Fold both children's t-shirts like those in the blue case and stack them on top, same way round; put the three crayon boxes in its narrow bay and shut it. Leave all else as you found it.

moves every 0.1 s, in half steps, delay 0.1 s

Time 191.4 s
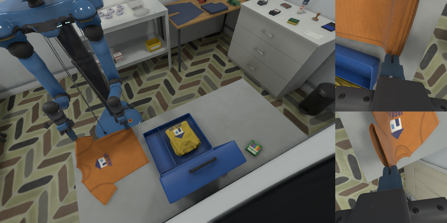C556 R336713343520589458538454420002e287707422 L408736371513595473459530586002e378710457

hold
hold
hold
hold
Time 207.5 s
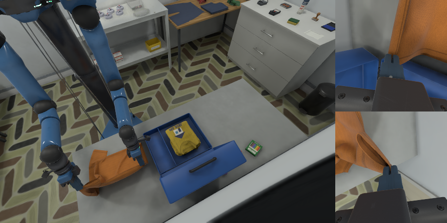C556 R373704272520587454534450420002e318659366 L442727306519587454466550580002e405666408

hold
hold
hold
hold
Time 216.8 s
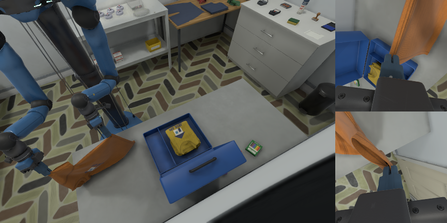C556 R337688287526590465522460411002e300667377 L403688334533586462451551571002e392672428

R530530474 L535542466501502498500
R530532477501500503500 L535546466502504501500
R530532477499500504500 L537548467
R530532477 L537546467500502500500
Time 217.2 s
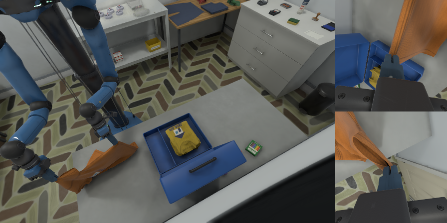C556 R344695281525591467523461411002e303665373 L411698327533587463452549573002e393672424

R530530477501500503500 L536546464500504500500
R530532477501500503500 L535548466
R530532477501500503500 L535548466500504500500
R530532477501500503500 L536546464502504501500
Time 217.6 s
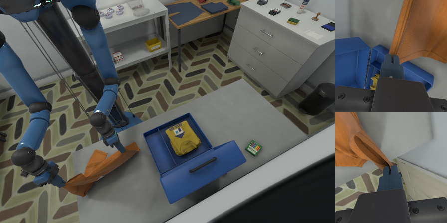C556 R351703276523592467525462411002e307662368 L419709319531587463454548574002e395671419

R529530479501500503500 L535544466
R524524482501500503500 L528536473500502500500
R515516488 L520526482
R508508496 L511512491
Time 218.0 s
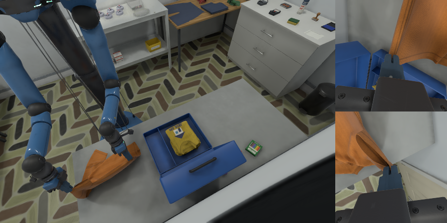C556 R357710271521592468526463411002e312659363 L426719312530588463455547576002e398669413

L503502499
hold
hold
hold
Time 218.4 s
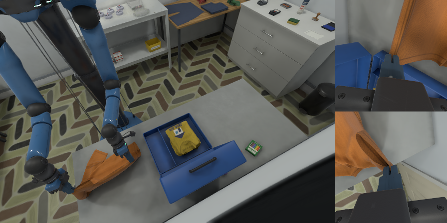C556 R358711270521592467526463411002e312658362 L428720310530588463455547576002e398668411

hold
hold
R500498500
hold
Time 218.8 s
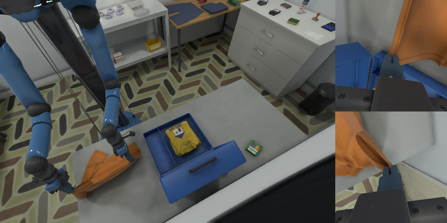C556 R358711270521592468526463411002e312658362 L428720310530588463455547576002e398668411

hold
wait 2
R501498496499500504500 L503500495500502500500
R503498492499502509500 L504500491
R505496489498502513500 L506500485502502501500
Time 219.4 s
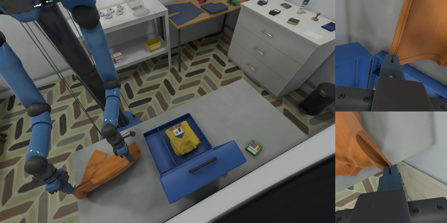C556 R358710269518593467526463411002e313657361 L428720310530588462456547576002e399668411

R505494486496504517500 L507502478502504501500
R505494486495504518500 L509502477500504500500
R505494486495504518500 L509502477500504500500
R505494486497504519500 L510500478500504500500
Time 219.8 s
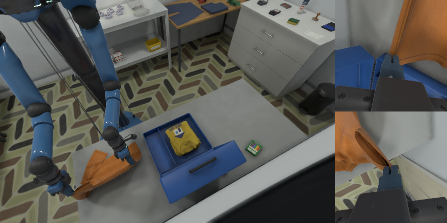C556 R359710267508593464528464411002e317654359 L430721306529588463457547577002e400666407

R505494486497504519500 L510500478500504500500
R506492485495504518500 L510502478500504500500
R507494486495502518500 L507500478500504500500
R505496489497502515500 L507500483
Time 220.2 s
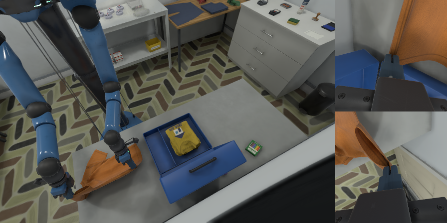C556 R360708263492592461531465412002e324648354 L432721300527588462460546579002e401663400

R502496494498502511500 L505500486500502500500
R499496497
hold
L499498502
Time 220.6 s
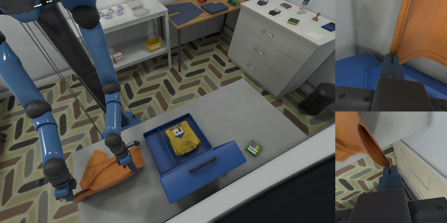C556 R361708262485590459533466412002e327645353 L433722298527589462461546580002e402662398

hold
hold
hold
hold
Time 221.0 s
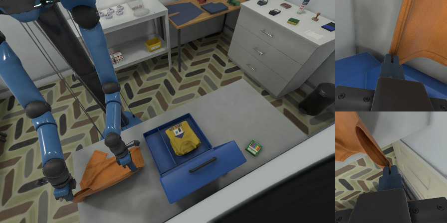C556 R361708262486590459533466412002e326646352 L433721298527588462461546580002e402662398

R499500502
R499500502
hold
hold
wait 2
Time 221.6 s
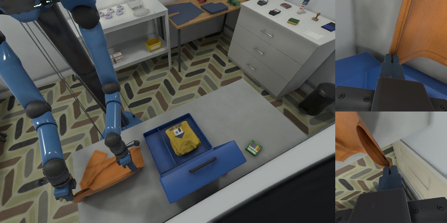C556 R361708262486590460533466412002e326646353 L433722298527588462461546580002e402662398

R500498500 L500498500
Re500510500 Le499512502
Re500520500 Le501520503
Re499526502 Le501526503
Re500528500 Le499528502
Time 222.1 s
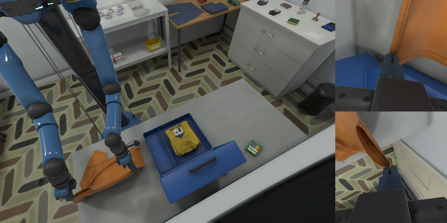C556 R361708262486590459533466412002e326648353 L433721298527588461461546580002e402664399

Re500532500 Le499532502
Re500534500 Le500536500
Re501536498 Le500538500
Re501538498 Le501538498
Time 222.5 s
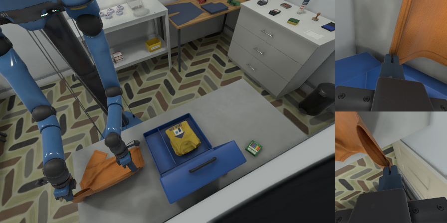C556 R361708262486590459533466412002e326657353 L433721298527588462461546579002e402673399

Re502536497 Le499538497
Re502534497 Le501538496
Re503534495 Le501538496
Re503534495 Le502538494
